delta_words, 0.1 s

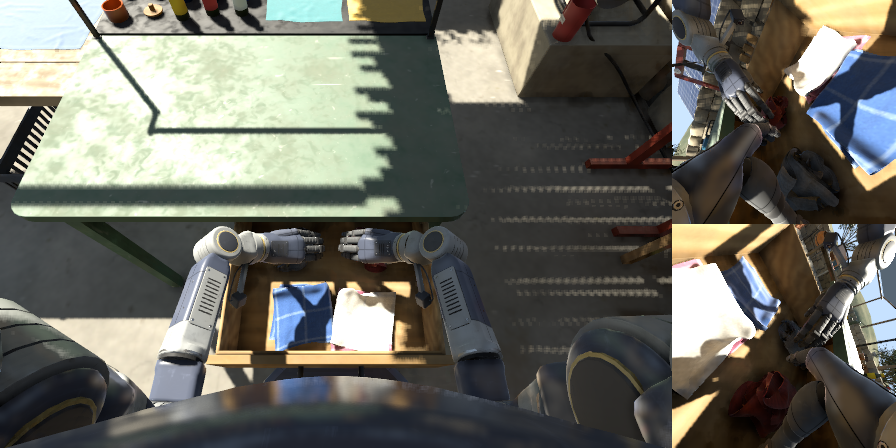R 87 771 296, 0 92 39, -100 0 0, 96, tips 15 -21 118, 21 113 121, 4 116 120, -13 116 116, -29 113 96. L -106 771 295, 0 92 39, -100 0 0, 96, tips 15 21 118, 21 -115 119, 4 -115 120, -13 -116 116, -28 -110 98. Base. Head 0 64. Camera 1480, 0 90 44, 100 0 0

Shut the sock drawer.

R up 1t500500500i500504498m500500500r500500500l500500500 L up 1t500500500i500500500m500500500r500500500l499497497 B500500500 E500500
